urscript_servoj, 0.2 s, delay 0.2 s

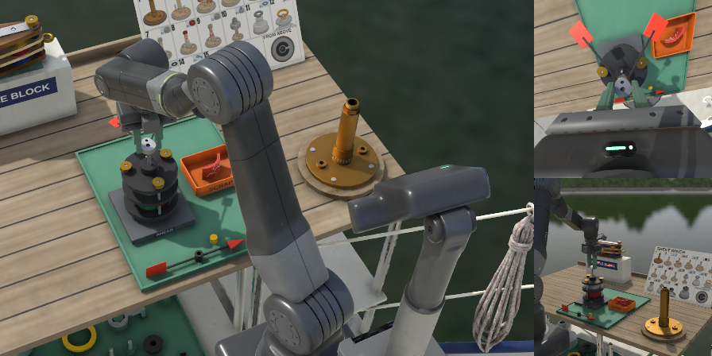R joints -17 37 80 0 63 25, 576 88 226, 0 0 -100, -15 -99 0, 30. Torso joints 522. Base. Camera -602 515 1580, 56 -34 -76, -46 -89 6
servoj([-0.2923, 0.6431, 1.3922, 0.0037, 1.1039, 0.4379])
rq_move(184)
set_torso([0.522])
set_base([0.000, 0.000, 0.0000])

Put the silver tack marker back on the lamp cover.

servoj([-0.2929, 0.6472, 1.3938, 0.0038, 1.0995, 0.2988])
rq_move(207)
set_base([0.000, 0.000, -0.0002])
